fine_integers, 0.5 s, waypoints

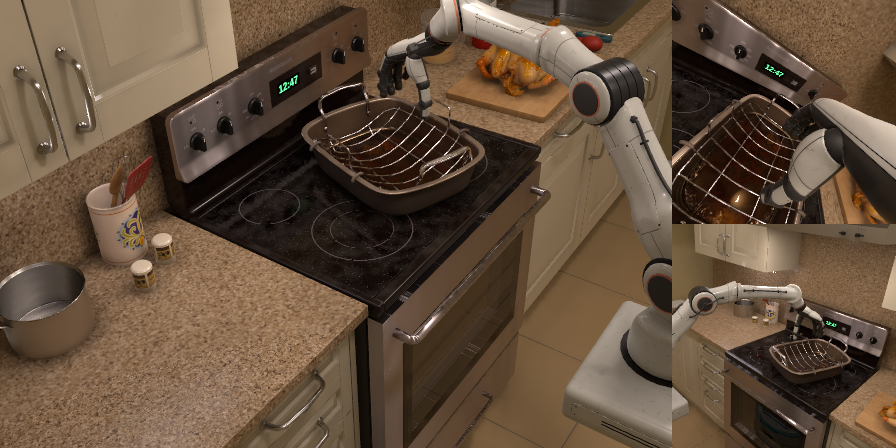R 809 -257 222, 3 0 -100, 96 -28 3, 117, tips 21 -3 176, 30 136 178, 6 136 178, -18 136 173, -39 136 152. Camera -126 1177 1126, 51 -62 -59, -80 -60 -5
80940,-25707,22154,24994,18742,466,11716,2132,-253,17648,3023,13591,17805,571,13594,17820,-1760,13627,17296,-3897,13569,15162

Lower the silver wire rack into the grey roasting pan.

74821,-23616,25160,25058,18819,371,11734,2116,-254,17645,3018,13600,17803,577,13607,17821,-1754,13641,17295,-3931,13736,15124
